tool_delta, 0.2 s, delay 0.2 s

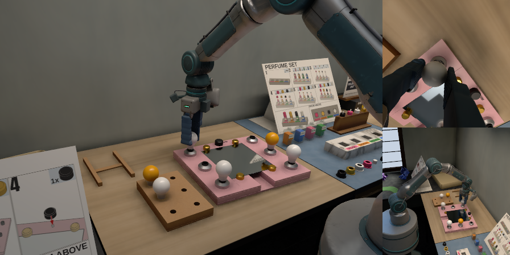R 25 431 932, -1 100 0, 46 1 89, 41. Base. Camera 514, 1 39 92, 100 -4 0

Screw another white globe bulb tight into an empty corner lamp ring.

R501501500500500495513 B500500500
